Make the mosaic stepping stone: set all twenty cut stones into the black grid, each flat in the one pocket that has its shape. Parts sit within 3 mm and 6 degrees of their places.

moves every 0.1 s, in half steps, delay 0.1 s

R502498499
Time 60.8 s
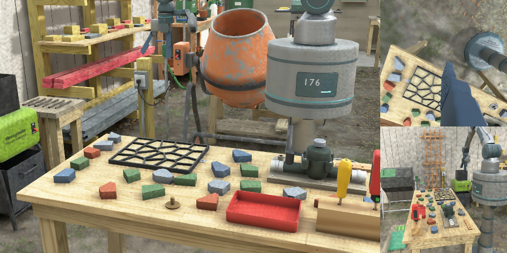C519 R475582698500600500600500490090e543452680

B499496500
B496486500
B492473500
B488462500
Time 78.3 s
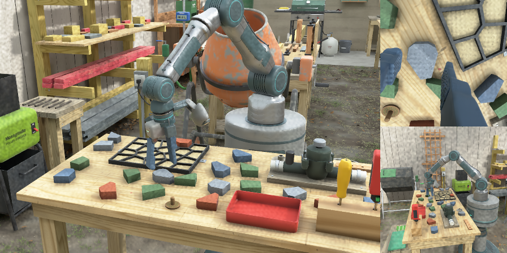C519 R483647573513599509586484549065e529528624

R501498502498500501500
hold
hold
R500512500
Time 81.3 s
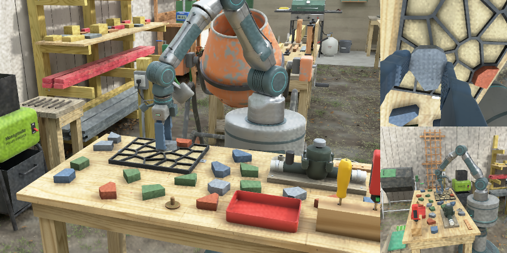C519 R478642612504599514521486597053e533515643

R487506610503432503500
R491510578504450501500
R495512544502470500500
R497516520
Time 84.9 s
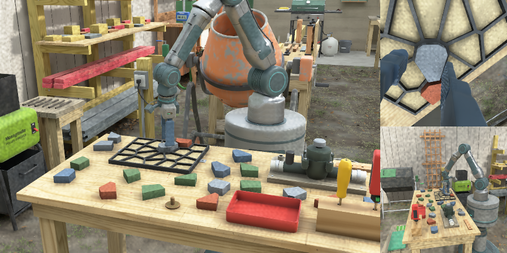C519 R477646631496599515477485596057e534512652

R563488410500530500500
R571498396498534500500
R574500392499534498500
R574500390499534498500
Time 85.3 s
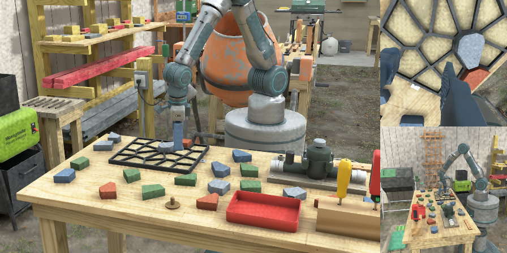C519 R488644614498599515495485599067e540511645

R575500389498534500500
R575498389498536500500
R577498389499536498500
R575500389497534497500
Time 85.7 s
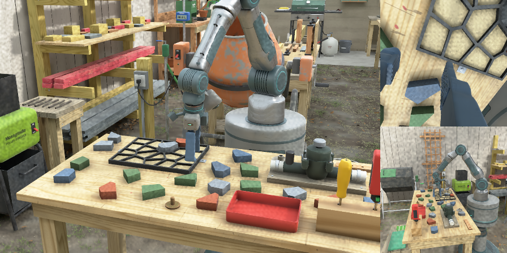C519 R505644587502599515523484596067e545514634

R573502388496534499500
R570504391498534500500
R563508402498530500500
R546512429496522499500
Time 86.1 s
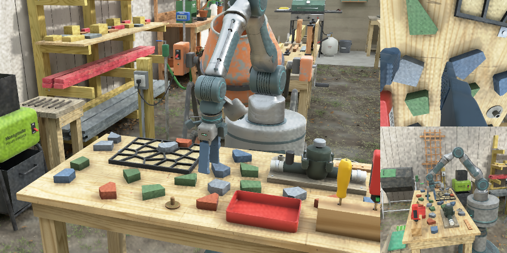C519 R520645564506599514546485587067e550519622

R528510460496512499500
R513504482
R505500497499502498500
hold
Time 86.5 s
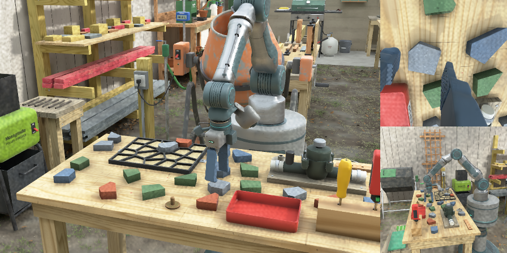C519 R525647556507599513553486584067e552523616

R500498502
hold
hold
R500514498
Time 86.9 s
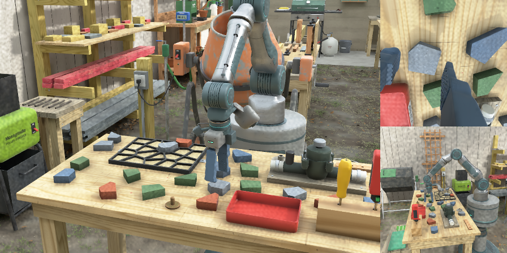C519 R525647556508599512553485584067e551523616

R499530498500502502500
R499534498
R500528500
R500518502
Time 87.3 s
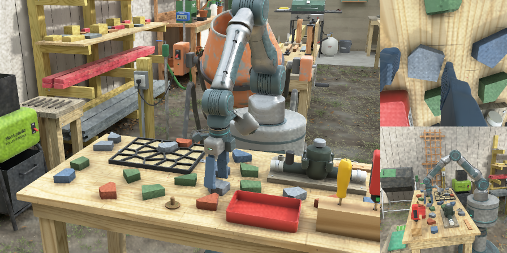C519 R524652555507599512554486583067e550526613

R501512502
R500504500
R500500498
hold
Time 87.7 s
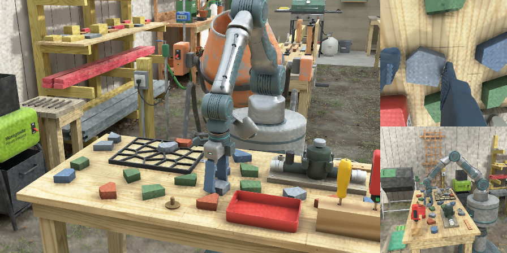C519 R524655555507599512554486583067e549528612

hold
R501498502500500500479
hold
hold
hold
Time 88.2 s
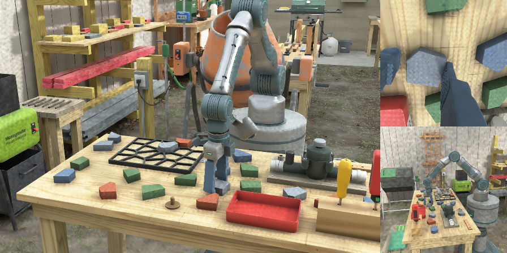C519 R524656555508599512554486583061e549528611

hold
hold
R504478501
R503460505
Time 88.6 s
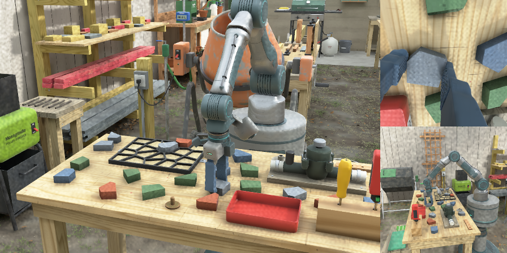C519 R524656555508599512554486583057e549528611

R498446518500498500500
R494446540500496500500
R486452573500494500500
R483464605500492500500
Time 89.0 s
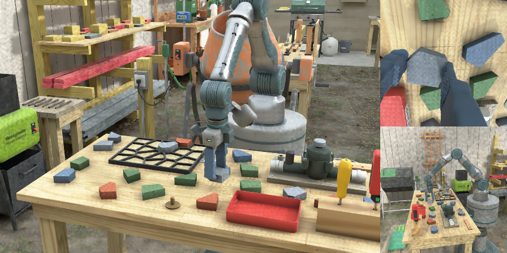C519 R523645560507599512552486584057e551522617

R479478620500490500500
R478490622502490500500
R479498620502490500500
R479498620502490500500
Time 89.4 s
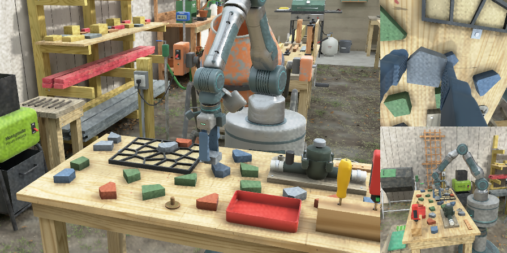C519 R518642585507599512546486588057e551512633

R478496624502490500500
R478496624502490500500
R478498622502490500500
R479500620501490502500
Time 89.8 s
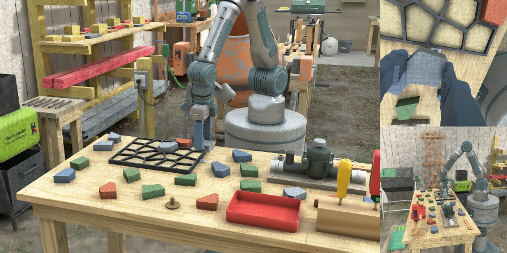C519 R513642611506599513539486591057e552507647

R480504617501490502500
R482506607502490500500
R487508577502492500500
R491512545
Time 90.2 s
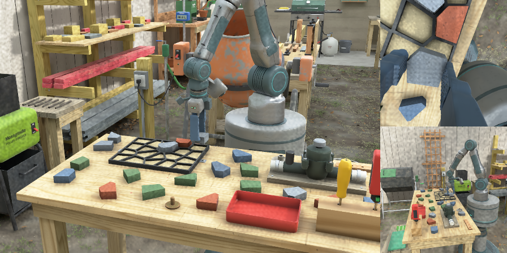C519 R509643634505599513533486593057e552503658

R497518520
R501524506
R501522502
R502514500
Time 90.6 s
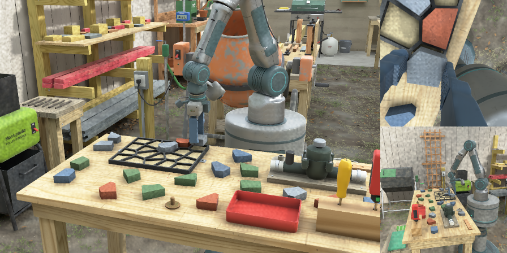C519 R508648638505599514532485594057e549504658

R502506500
hold
hold
R501496502
hold
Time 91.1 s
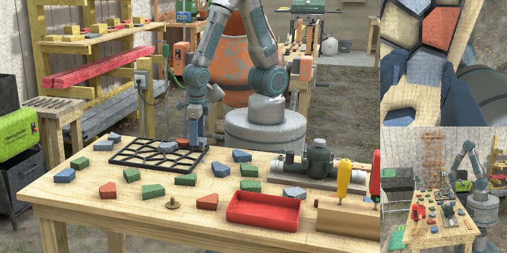C519 R508650638505599514532485594057e547505656

R502498500
R502500499500500500500
R502502500
R501504502
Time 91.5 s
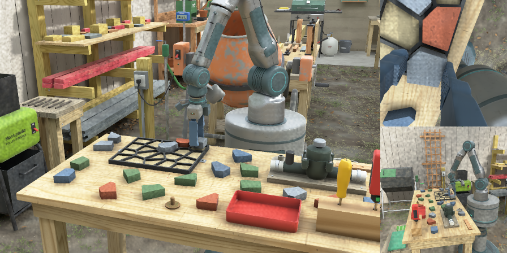C519 R508650637505599514532485594057e547505656

R501506502
R502506500
R502508500
R502506500
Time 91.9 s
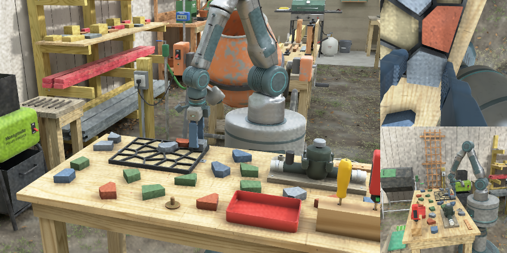C519 R508652637505599514532485594057e546506655

R501502502
hold
hold
hold
R502498500500500500510
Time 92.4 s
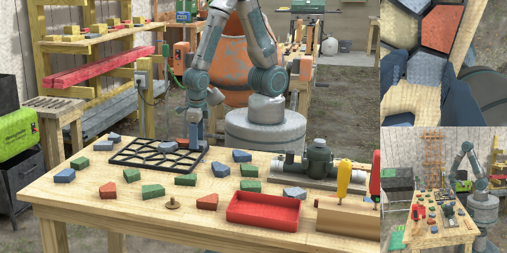C519 R508653638505599514532485594057e544507654

R502498500500500500504
hold
hold
hold
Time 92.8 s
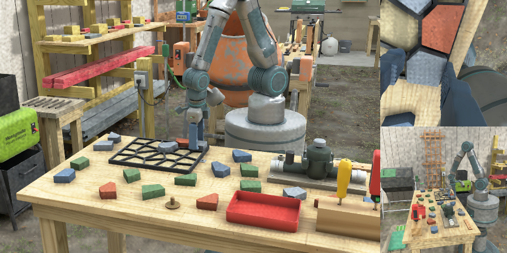C519 R508653637505599514532485594061e544507654

hold
R501482502
R504464499
R508452485500498500500
R515454465500494500506
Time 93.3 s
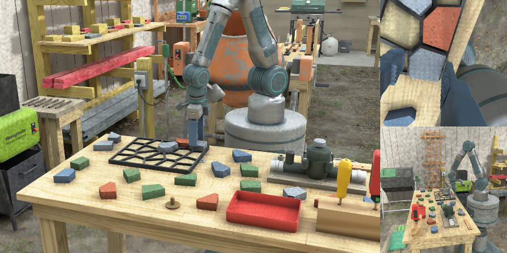C519 R508650637505599514532485594061e547505656

R527470432499490498500
R540488405499486498500
R549498393499484498500
R554500390499484498500
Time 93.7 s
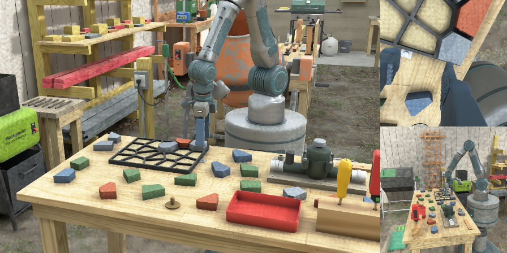C519 R513644624504599514525485596067e553504653

R557500394499484496500
R558500397497484495500
R562500400497484495500
R565498401497482497500
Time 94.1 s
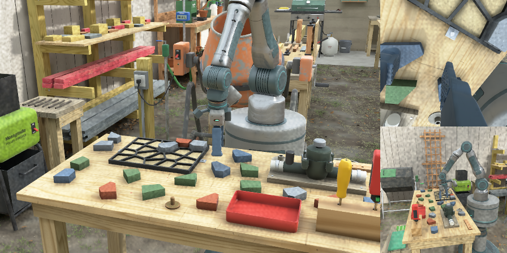C519 R526644598504599515512484598067e556507642

R569498404497482497500
R572500406499484496500
R574500409499484496500
R577500412499484496500
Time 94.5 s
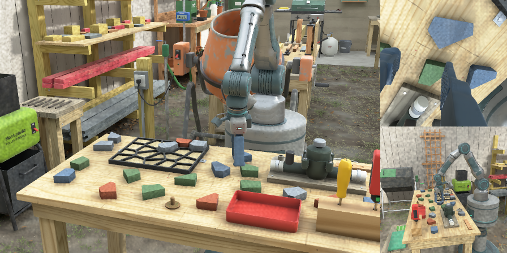C519 R540644578504599516499484599067e561511631

R581500415497484497500
R582500417497484497500
R585500420499484496500
R589500423499484496500
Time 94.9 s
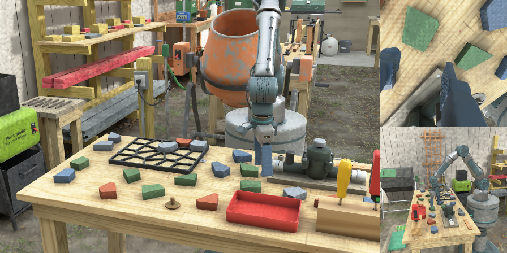C519 R557644560504599516487485598067e567516621

R592500426499482496500
R594500428499482496500
R597500431499484496500
R599502434499484496500
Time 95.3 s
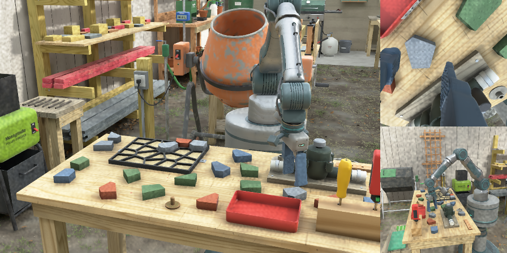C519 R574644545504598517476484596067e576523611

R597504439499484498500
R591508448499486498500
R567510463499490498500
R538510478
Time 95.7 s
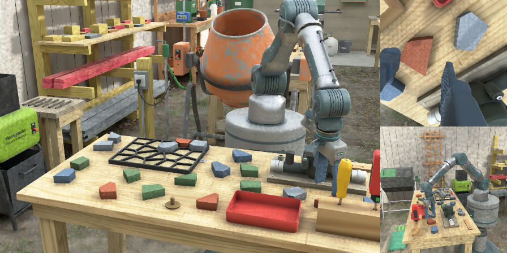C519 R596645531503598518464485592067e586531602

R514506493499498498500
hold
hold
R498496501
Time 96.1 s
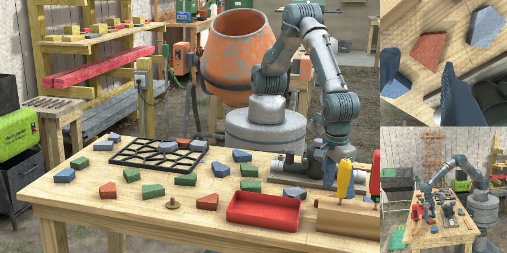C519 R600647529504598518462485591067e588535600

hold
hold
R498498501
R496498501
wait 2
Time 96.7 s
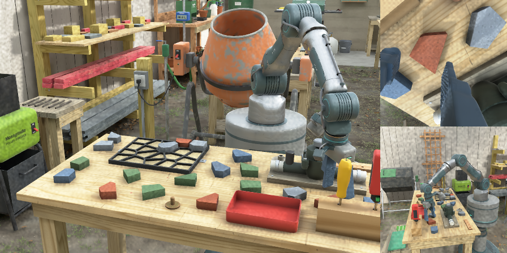C519 R599647529504598517462485591067e588535600

R499496504
hold
R500506502
R500522498
